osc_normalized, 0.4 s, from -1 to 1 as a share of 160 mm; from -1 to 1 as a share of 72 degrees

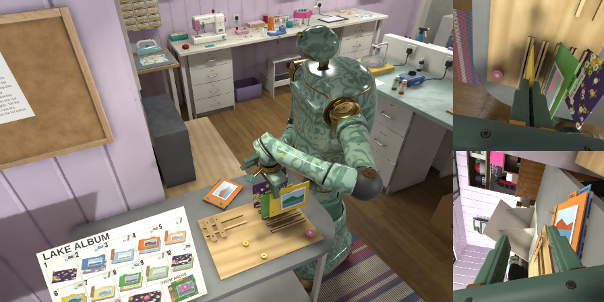R 406 63 98, 91 42 -2, 17 -40 -90, 49. L 349 369 196, -15 1 -99, 24 -97 -4, 2. Base. Camera 566 1094 936, -7 -81 -59, -99 13 -7

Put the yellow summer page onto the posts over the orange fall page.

[-0.008, -0.110, 0.073, -0.135, -0.167, -0.011, 0.24, 0.048, -0.070, 0.337, -0.065, -0.023, 0.042, 1.00, 0.000, 0.000, 0.000]
